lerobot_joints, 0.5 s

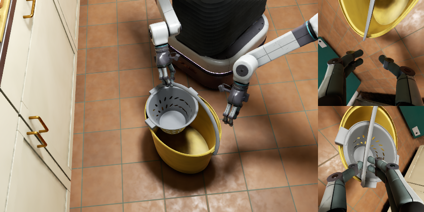R joints 32 8 -60 92 6 -46 42, 531 142 369, 34 57 -75, 85 15 50, 9, tips 0 -27 145, 12 0 147, -12 -1 145. L joints 26 84 -56 119 8 -45 84, 509 471 409, 40 19 -90, -91 -8 -42, 36, tips 0 27 145, 12 -26 147, -12 -26 147. Torso joints 23. Camera 1177 787 1645, -35 -40 -85, -69 72 -5
{"right_j1.pos": 32.0, "right_j2.pos": 7.6, "right_j3.pos": -60.0, "right_j4.pos": 92.3, "right_j5.pos": 5.9, "right_j6.pos": -45.9, "right_j7.pos": 42.2, "right_grip.pos": 7, "right_thumb_x.pos": 0.0, "right_thumb_y.pos": -26.6, "right_thumb_z.pos": 145.3, "right_index_x.pos": 11.5, "right_index_y.pos": -0.3, "right_index_z.pos": 146.7, "right_middle_x.pos": -11.5, "right_middle_y.pos": -1.4, "right_middle_z.pos": 145.5, "left_j1.pos": 25.5, "left_j2.pos": 84.0, "left_j3.pos": -56.2, "left_j4.pos": 118.6, "left_j5.pos": 8.1, "left_j6.pos": -45.2, "left_j7.pos": 84.3, "left_grip.pos": 28, "left_thumb_x.pos": 0.0, "left_thumb_y.pos": 27.0, "left_thumb_z.pos": 145.3, "left_index_x.pos": 11.5, "left_index_y.pos": -25.8, "left_index_z.pos": 146.8, "left_middle_x.pos": -11.5, "left_middle_y.pos": -26.1, "left_middle_z.pos": 146.8, "t1.pos": 22.7}

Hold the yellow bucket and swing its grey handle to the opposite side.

{"right_j1.pos": 32.1, "right_j2.pos": 7.6, "right_j3.pos": -60.0, "right_j4.pos": 92.4, "right_j5.pos": 5.9, "right_j6.pos": -46.0, "right_j7.pos": 42.2, "right_grip.pos": 5, "right_thumb_x.pos": 0.0, "right_thumb_y.pos": -24.9, "right_thumb_z.pos": 144.7, "right_index_x.pos": 11.5, "right_index_y.pos": -1.8, "right_index_z.pos": 145.1, "right_middle_x.pos": -11.5, "right_middle_y.pos": -1.2, "right_middle_z.pos": 145.4, "left_j1.pos": 20.6, "left_j2.pos": 71.0, "left_j3.pos": -62.6, "left_j4.pos": 110.6, "left_j5.pos": -18.0, "left_j6.pos": -44.5, "left_j7.pos": 80.4, "left_grip.pos": 28, "left_thumb_x.pos": 0.0, "left_thumb_y.pos": 27.1, "left_thumb_z.pos": 145.3, "left_index_x.pos": 11.5, "left_index_y.pos": -26.3, "left_index_z.pos": 146.9, "left_middle_x.pos": -11.5, "left_middle_y.pos": -26.0, "left_middle_z.pos": 146.8, "t1.pos": 22.5}
